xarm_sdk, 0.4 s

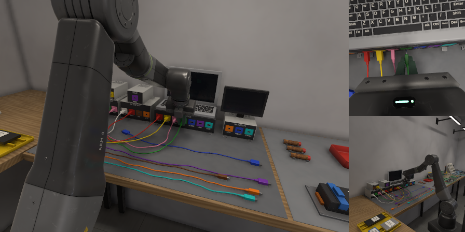R 670 110 48, 42 12 -90, 28 -96 0, 9. Base. Camera 27 -227 392, 79 46 -40, 53 -85 6
arm.set_servo_cartesian([669.9, 110.5, 47.9, -179.9, -25.9, 16.4])
arm.set_gripper_position(68)
base.move(0.0, 0.0, 0.0)

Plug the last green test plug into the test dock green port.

arm.set_servo_cartesian([681.5, 113.7, 48.6, -179.9, -25.9, 16.4])
arm.set_gripper_position(0)
base.move(-0.1, -0.1, 0.0)
